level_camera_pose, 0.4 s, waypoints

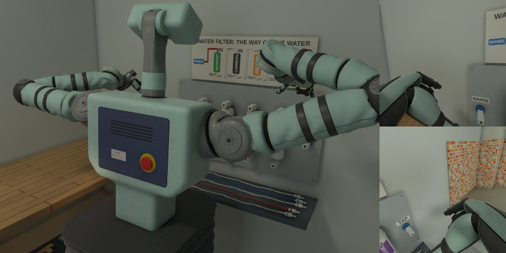R 328 160 929, 8 66 74, 98 7 -17, 61, tips 13 -11 103, 13 89 104, 5 37 62. L -193 231 1325, 69 64 34, 19 29 -94, 61, tips 13 11 103, 13 -89 104, 5 -37 62. Camera 1433, 0 28 96, 100 -1 0
R582540482508566574598507483061t500500500i500500500m500500500 L452558581569564534519529406061t500500500i500500500m500500500

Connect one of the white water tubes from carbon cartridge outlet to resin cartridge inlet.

L424601584497594534491533406061m500501500
